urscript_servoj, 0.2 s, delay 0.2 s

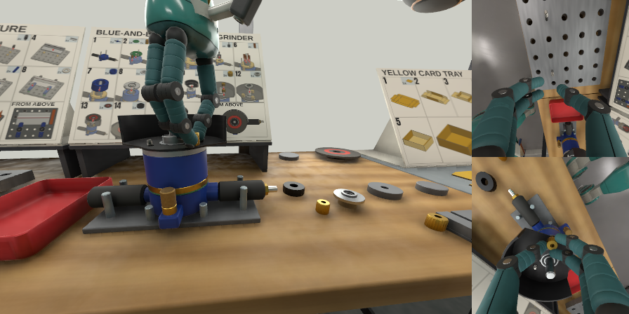R joints 116 39 -66 105 100 -96 -55, 406 22 122, -5 3 -100, -85 53 5, 6, tips 0 -13 146, 12 15 149, -12 5 143. L joints 114 118 -74 113 -69 99 14, 373 452 195, 0 0 -100, 98 -17 0, 19, tips 0 19 145, 12 -18 146, -12 -18 147. Torso joints 394. Base. Head -6 16. Camera 190 -10 147, 96 -10 -27, -11 -99 0
servoj([2.0162, 0.6724, -1.1440, 1.8374, 1.7450, -1.6799, -0.9604]) # right
rq_move(243) # right
set_thumb([0.000, -0.013, 0.146]) # right
set_index([0.012, 0.015, 0.149]) # right
set_middle([-0.012, 0.005, 0.143]) # right
servoj([1.9964, 2.0578, -1.2923, 1.9748, -1.2019, 1.7231, 0.2372]) # left
rq_move(216) # left
set_thumb([0.000, 0.019, 0.145]) # left
set_index([0.012, -0.018, 0.146]) # left
set_middle([-0.012, -0.018, 0.147]) # left
set_torso([0.394])
set_base([0.000, 0.000, 0.0000])
set_head([-0.1072, 0.2759])

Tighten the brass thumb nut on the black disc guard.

servoj([2.0245, 0.6724, -1.1267, 1.8299, 1.7596, -1.7025, -1.0511]) # right
rq_move(223) # right
set_thumb([0.000, -0.018, 0.146]) # right
set_index([0.012, 0.019, 0.148]) # right
set_middle([-0.012, 0.011, 0.143]) # right
set_thumb([0.000, 0.020, 0.145]) # left
set_index([0.012, -0.019, 0.146]) # left
